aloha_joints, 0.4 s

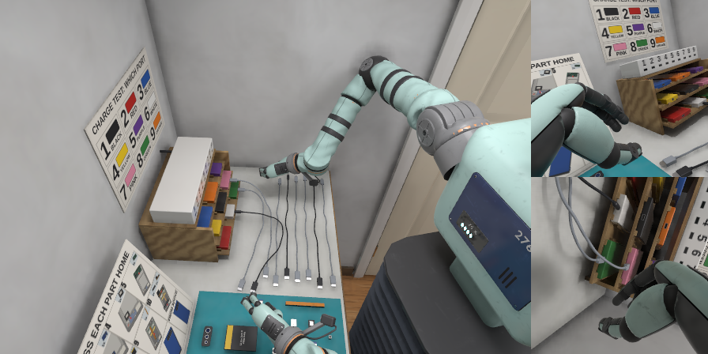R joints -1 88 -47 114 143 65 -139, 343 -554 107, 19 -78 -59, 97 25 -1, 11, tips 12 23 105, 13 56 105, 5 37 62. L joints 44 28 -66 91 12 -13 80, 450 -99 142, 3 -72 -69, -78 42 -47, 26, tips 13 -20 104, 18 -58 105, 4 -58 105. Torso joints 325. Base. Camera 505 225 875, -14 -69 -71, -98 19 0
[0.770, 0.483, -1.159, 1.589, 0.206, -0.230, 1.389, 0.32, 0.013, -0.020, 0.104, 0.018, -0.058, 0.105, 0.004, -0.058, 0.105, -0.015, 1.541, -0.815, 1.988, 2.497, 1.140, -2.427, 0.13, 0.012, 0.023, 0.105, 0.013, 0.056, 0.105, 0.005, 0.037, 0.062, 0.325, 0.000, 0.000, 0.000]

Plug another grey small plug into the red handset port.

[0.770, 0.483, -1.159, 1.589, 0.206, -0.230, 1.389, 0.32, 0.013, -0.020, 0.104, 0.018, -0.059, 0.105, 0.004, -0.058, 0.105, 0.016, 1.401, -0.837, 1.954, 2.478, 1.494, -2.546, 0.13, 0.012, 0.023, 0.105, 0.012, 0.056, 0.105, 0.005, 0.037, 0.062, 0.325, 0.000, 0.000, 0.000]
